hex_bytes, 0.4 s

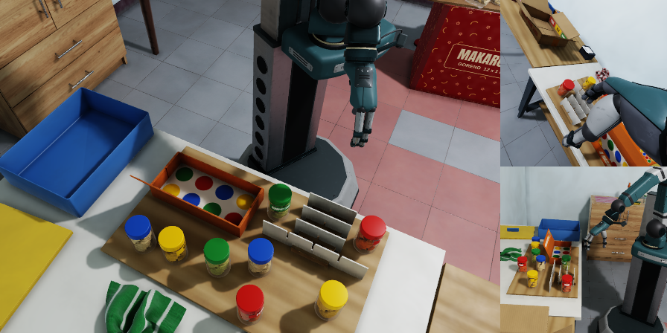R 237 627 602, 3 100 -1, -9 -1 -100, 82, tips 15 -2 124, 21 94 126, 4 96 125. Base. Camera 1632, 0 79 61, 100 0 0

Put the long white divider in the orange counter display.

663B64A277818A49BB8468028E38047FF75180080172F801800800800
